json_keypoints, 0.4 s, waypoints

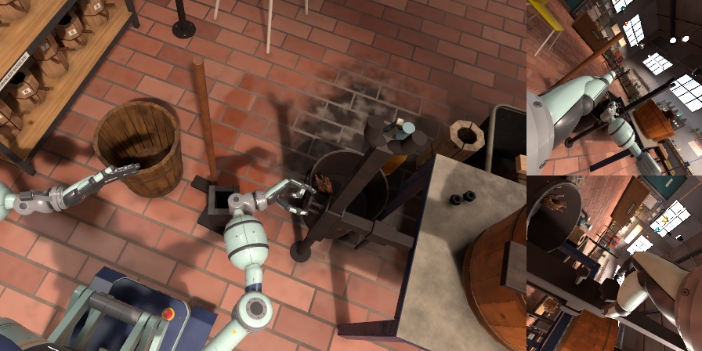R 719 -416 638, -2 -100 1, 100 -2 2, 38, tips 15 10 124, 15 82 125, 6 43 74, -10 40 66. L 468 46 800, -10 -100 0, -99 10 3, 28, tips 55 -104 75, 26 -140 101, 5 -154 102, -18 -145 97. Camera 291 -354 1719, 39 8 -92, 36 -93 7
{"right": {"points": [721.8, -296.0, 636.9, 690.1, -415.3, 637.6, 747.8, -416.6, 638.9], "thumb": [15.0, 10.3, 124.5], "index": [15.2, 82.5, 125.2], "middle": [6.1, 43.5, 73.8], "ring": [-10.0, 40.3, 65.7]}, "left": {"points": [480.2, 165.9, 799.7, 444.4, 48.9, 800.9, 492.3, 44.1, 799.6], "thumb": [55.3, -103.7, 74.7], "index": [26.0, -140.1, 101.2], "middle": [4.8, -153.8, 102.0], "ring": [-18.0, -144.7, 97.4]}}

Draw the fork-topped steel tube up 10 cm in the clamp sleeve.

{"right": {"points": [721.8, -295.8, 637.0, 694.6, -415.2, 637.7, 743.4, -416.4, 638.8], "thumb": [15.0, 16.6, 124.5], "index": [15.2, 75.1, 125.2], "middle": [6.0, 43.5, 74.7], "ring": [-10.1, 40.3, 66.5]}, "left": {"points": [480.0, 166.0, 799.7, 443.9, 49.0, 800.8, 492.4, 44.2, 799.5], "thumb": [55.3, -103.7, 74.6], "index": [26.8, -142.6, 97.9], "middle": [4.8, -153.9, 102.1], "ring": [-18.0, -144.8, 97.4]}}
